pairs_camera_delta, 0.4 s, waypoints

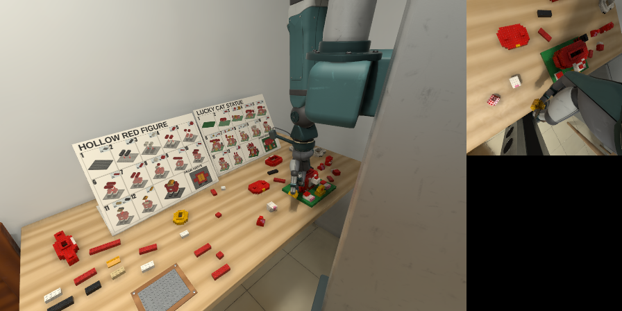R 193 111 697, -23 96 -18, 46 27 85, 10, tips 15 29 124, 16 63 126, 7 45 64. Base. Camera 533, -3 -88 -47

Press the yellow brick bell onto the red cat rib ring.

position x=+42 y=-36 z=+33 rotation rx=+17.6 ry=-29.5 rz=-8.8 grip=-10 thumb thumb_x=+1 thumb_y=+10 thumb_z=-2 index index_x=+1 index_y=-10 index_z=-3 middle middle_x=+0 middle_y=+0 middle_z=+0 | base forward=+0 left=+0 turn_left=+0.0
